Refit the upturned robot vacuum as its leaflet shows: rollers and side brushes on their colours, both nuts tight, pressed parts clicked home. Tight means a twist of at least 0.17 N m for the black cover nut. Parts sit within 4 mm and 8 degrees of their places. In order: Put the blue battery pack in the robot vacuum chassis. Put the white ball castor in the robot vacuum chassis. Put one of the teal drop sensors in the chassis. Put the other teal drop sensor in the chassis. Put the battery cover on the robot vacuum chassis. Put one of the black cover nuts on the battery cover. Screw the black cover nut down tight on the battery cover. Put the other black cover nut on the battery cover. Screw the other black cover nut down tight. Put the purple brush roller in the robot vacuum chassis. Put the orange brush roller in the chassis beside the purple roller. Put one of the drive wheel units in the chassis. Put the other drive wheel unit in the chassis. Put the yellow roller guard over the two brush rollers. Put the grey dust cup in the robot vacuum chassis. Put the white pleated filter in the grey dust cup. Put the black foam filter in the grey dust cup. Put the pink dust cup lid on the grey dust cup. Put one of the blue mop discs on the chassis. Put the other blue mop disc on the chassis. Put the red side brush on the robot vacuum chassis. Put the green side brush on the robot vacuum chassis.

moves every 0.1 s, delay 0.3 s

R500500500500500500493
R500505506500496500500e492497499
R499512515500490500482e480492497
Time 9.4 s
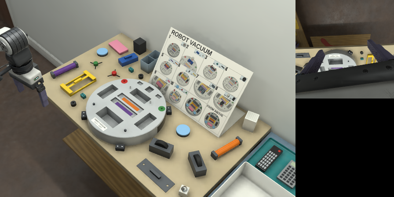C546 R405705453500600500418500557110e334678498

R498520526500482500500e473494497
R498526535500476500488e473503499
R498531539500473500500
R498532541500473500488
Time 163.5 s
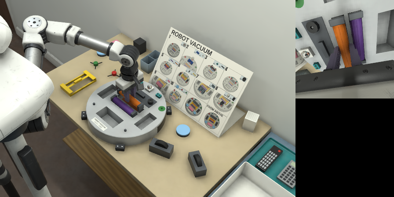C546 R483756501498600502429500430024e398683519

R499504500
R500503500
R501502499
R502502499
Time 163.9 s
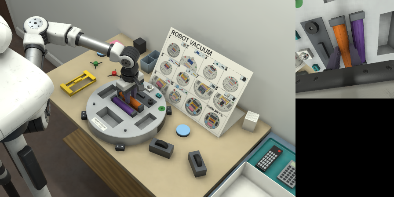C546 R484758501498600501429499429024e398684519

R501503499
R500505500
R500506500498500498500
R500505500
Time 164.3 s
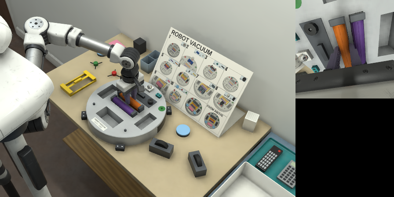C546 R484759501498600501429499429024e399684520

R500504500
R500503500
R500503500500500500500
hold
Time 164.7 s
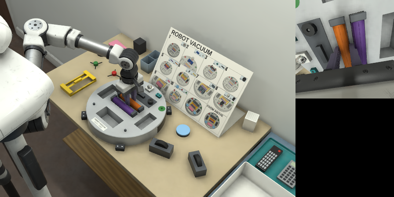C546 R484761501500600499429499429024e397686520

hold
R500501500
R500499500500500500510
R500499500500500500505
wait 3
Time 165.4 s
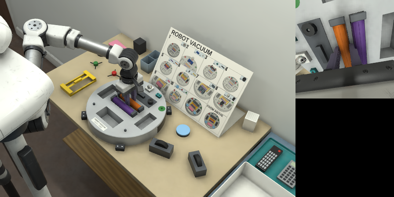C546 R484761501500600498429499430024e397687520

hold
R500498500
R500486500
R503475497
R515476484500503500500
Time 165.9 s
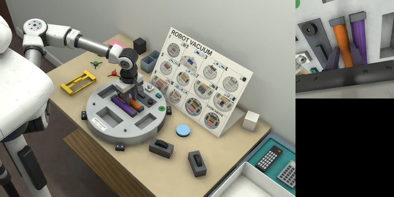C546 R484761501500600499429499429029e397687520

R527483470501507501503
R535492461501509500500
R537498458500509500500
R538500458500509500500
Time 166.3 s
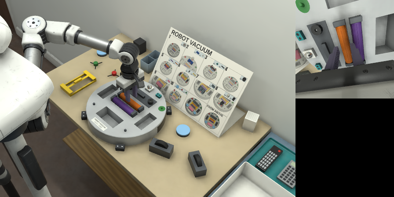C546 R486753498500600499428499431029e399683519

R538500458500509500505
R538500458500509499500
R538500458500509499500
R538500458500509500500
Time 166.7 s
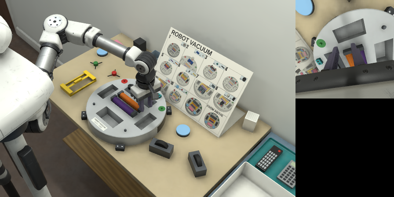C546 R502751481500600500419499441032e421681518

R538500458500509500500
R538500458500509499500
R538500458500509499503
R538500458500509499500
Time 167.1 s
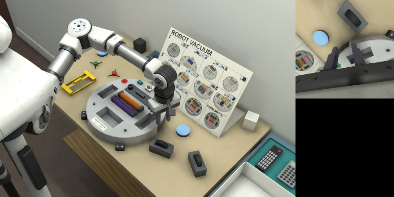C546 R519751463499600500412499452034e444682511

R537501459500509499504
R534503463500508499500
R529506468500507500500
R520511479
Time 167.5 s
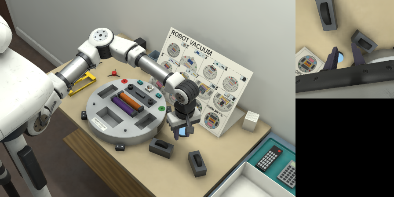C546 R536751445499600500406499465034e465684499

R511513489500502499500
R504509497
hold
hold
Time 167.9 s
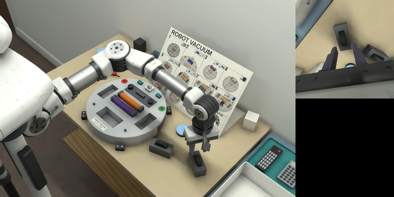C546 R548754432499600500403499474038e478688486

hold
R499507501
R498513501
R498517501
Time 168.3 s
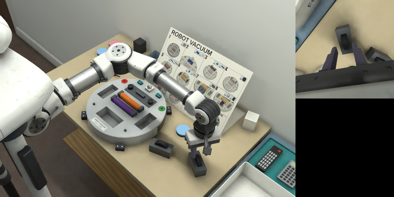C546 R549756431500600500403500475038e479689486

R499517501
R500515500
R500511500499501500470
R500506500
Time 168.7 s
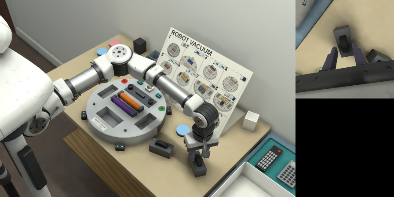C546 R549762431500600500403500475038e478691486

R500502500500500500500
hold
hold
hold
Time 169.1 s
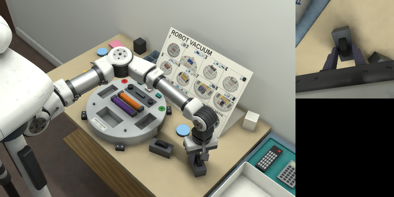C546 R549766431500600499403500476028e479694487

R500498500
R499487501
R496473504500502500500
R486465512500509499500
R476464522501515499500
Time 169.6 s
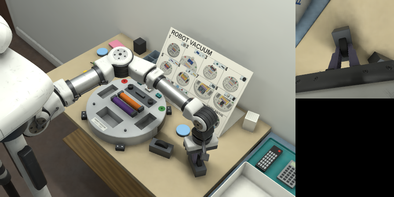C546 R549765431500600500403500475017e479694487

R468468530501519500500
R464474534501522500500
R461482536502524500500
R460488537502525500500e457498531
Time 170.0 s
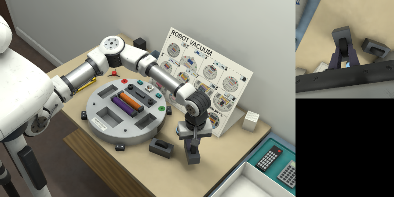C546 R541751438501600500400501491017e472686492

R459492537502525501500
R459494538502525501500
R459495538502526501500
R459497537502525501500
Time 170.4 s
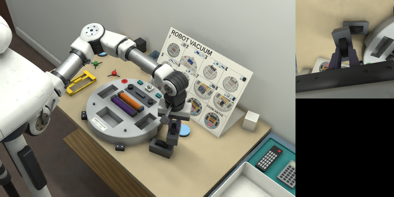C546 R524744453503600502404502526017e455682506

R463503533501522500500
R470510528501519500500
R482515518501512501500
R492516508501505501500
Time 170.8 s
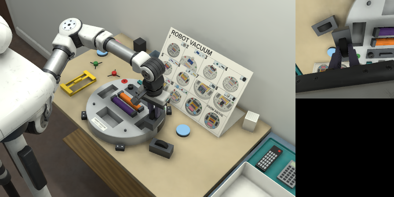C546 R507742468504600504420501560017e433683516

R498510502
hold
hold
R500500500
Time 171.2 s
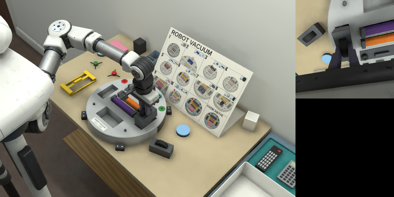C546 R500748475504600504430500571017e421688520

R500501500
R500503500499500500500
R500503500
R500503501
R500503501
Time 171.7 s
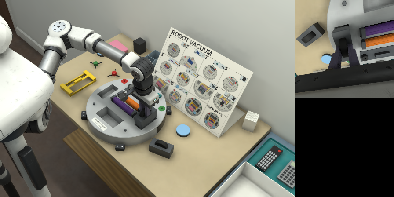C546 R500748475504600504430500571017e421688520

R499503500
R499503499
R499502498
R499502498
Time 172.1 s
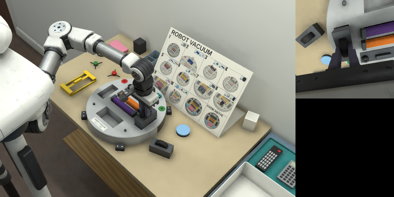C546 R500750475504600503430500571017e421689520

R499503499
R500503501498500501500
R501503501497500503500
R501502501497500503500
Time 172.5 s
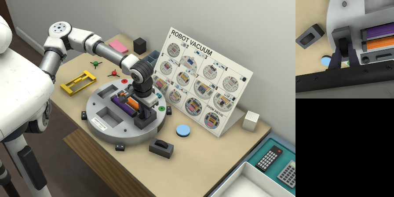C546 R500751474504600503430500571017e421690520

R501502501498500502500
R501503501499500501500
R500504500
R500505500
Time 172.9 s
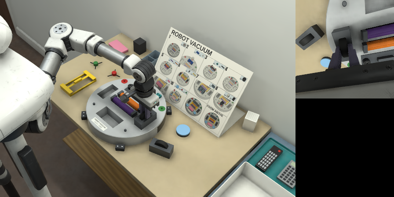C546 R500753475501600500430501571017e421691520

R500505500
R500505500
R500505500
R500505500
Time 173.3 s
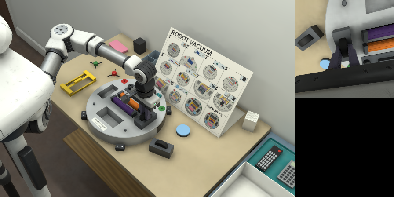C546 R500755475500600499430501571017e422693520

R500505500
R500505500
R500505500
R500506500
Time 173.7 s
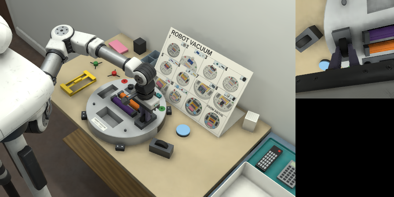C546 R500757475500600499430501571017e422694521

R500508500
R500510500
R500513500
R500500500
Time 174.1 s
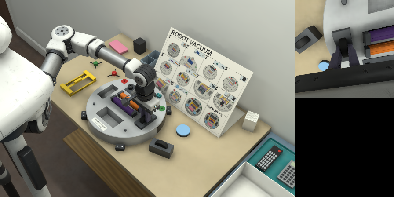C546 R500758475500600499430501571017e422694521

hold
hold
hold
hold
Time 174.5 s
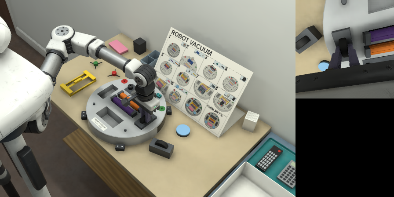C546 R500758475500600499430501571017e422694520

hold
R500499500
R500498500
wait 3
R500499500499500500510
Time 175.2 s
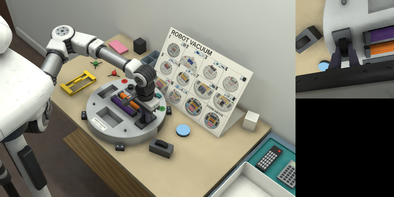C546 R500758475500600499430501571017e422694521

R500500500499500500506
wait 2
R500498500
R500488500
R500477499500499500500
R502474495500492500500
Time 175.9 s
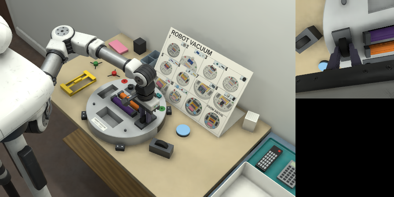C546 R500758475500600499430501571023e422694521

R505477492500484500503
R507487489500478501500
R507497488500475500504
R507502487500474500500
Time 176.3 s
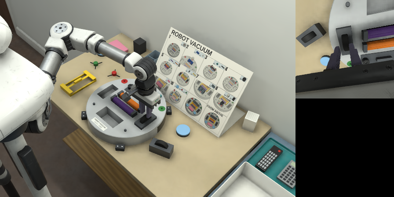C546 R501749474500600499424501565023e422690520

R507502487500474500500
R507502487500473500500
R507502487500473500503
R508502487500474500500
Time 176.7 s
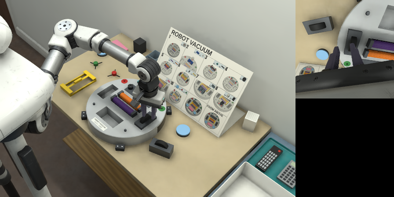C546 R504748469500600499406500533027e427686518

R508502487500474499500
R508502487500473499500
R507502488499473500503
R507502487499474500500
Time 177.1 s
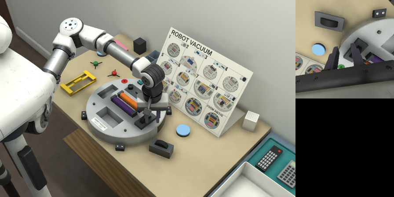C546 R507748463500600500400500494030e433683516

R507501487500474500500
R507501487500474500500
R507502487500474500503
R508502488500473499500
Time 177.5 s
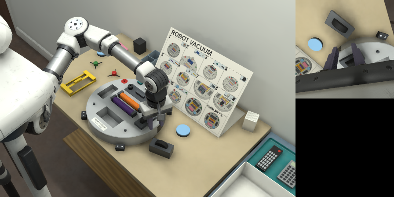C546 R510749458500600499411500455033e439681513

R508502488500474499500
R506505489500477500500
R505508490500480500500
R504511494500486500500
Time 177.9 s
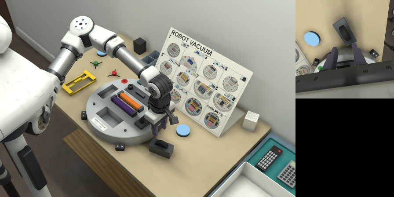C546 R514750452501600500435500424036e444678510

R502513497500493500500
R501509499
hold
hold
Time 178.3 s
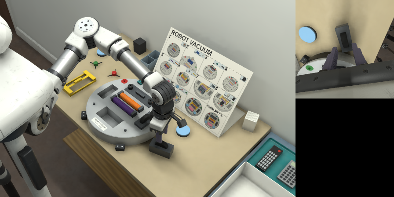C546 R516754449500600500457500410036e449677507

hold
R499507500
R499515500499499500500
R499518500
R500518500
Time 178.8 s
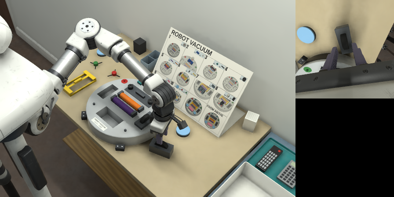C546 R516756449500600500457500410036e450678507

R500515500
R500511500500500500472
R500506500
hold
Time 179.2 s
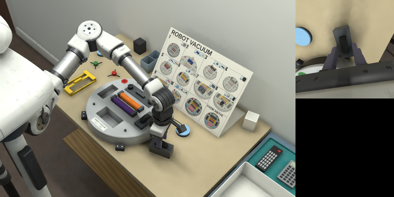C546 R515763449500600499458500409036e451681508

hold
hold
hold
hold
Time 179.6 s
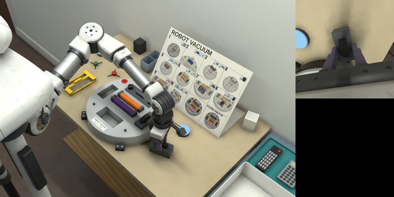C546 R515766448500600499458499409036e452683508

hold
R499498500
R499488500
R500475500
R500462499
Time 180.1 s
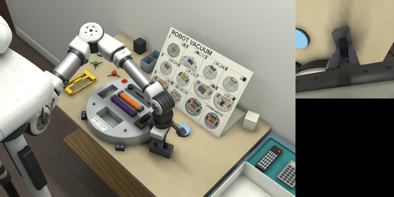C546 R515766448500600500458500409017e452683508

R499453500e491483499
R494452507500496500500e485494506
R487458517500492500500e477496510
R478473528500487501500e466493513
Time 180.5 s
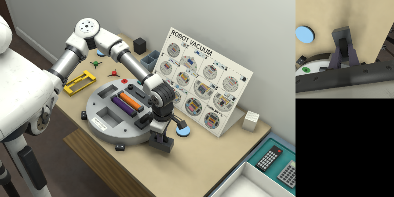C546 R515753448500600499458500409017e449678507

R471486536499482501500
R468495540499480501500
R467498540500480501500e452513517
R467499540500480502500e454518515
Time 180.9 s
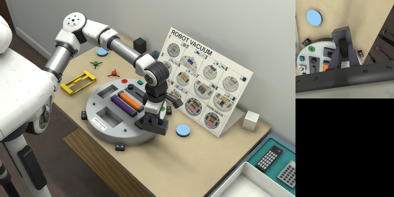C546 R508738457500600499472499404017e439675511

R468500541500480502500
R468501541500480501500
R467501540500480501500
R467501540500480501500
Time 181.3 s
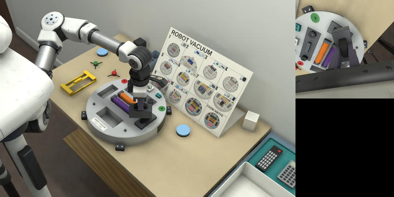C546 R494737475499600498502498400017e418678518

R468501541500480502500
R468502541500480502500
R468502540500480501500
R467502540500480501500
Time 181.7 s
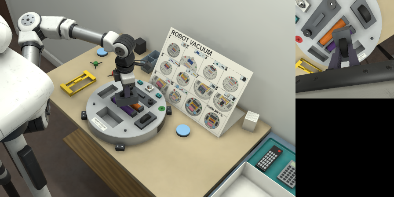C546 R479738492498600498532498405017e396678518

R468504539500481502500
R474512532500484502500
R482519523501488501500
R490520513501493500500
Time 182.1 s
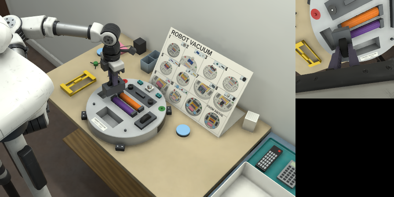C546 R465739509497600496559499419017e378679514

R495516506
R499509501
R500503500
hold
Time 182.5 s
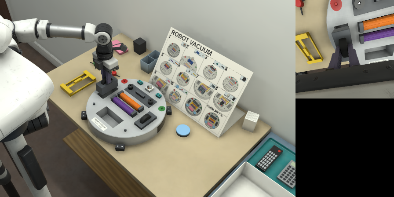C546 R458747518497600496571500429017e371682511

R500499500
hold
R501501500
R501502500500500501500
R501503500
R501503500
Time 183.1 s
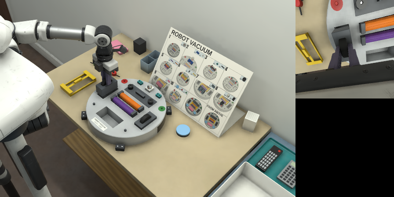C546 R458748518497600496570500429017e370683511

R500504500499500500500e502507502
R500503500
R501503501
R501502501
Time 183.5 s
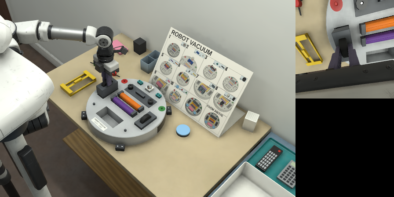C546 R458750518496600496570500429017e371683512

R501502501
R500503500
R500503500501500499500
R499502499503500498500
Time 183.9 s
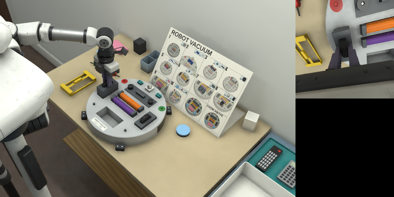C546 R458751518496600496570500429017e371685512

R499502499503500497500
R499502499502500497500
R499503499
R499504500501500500500
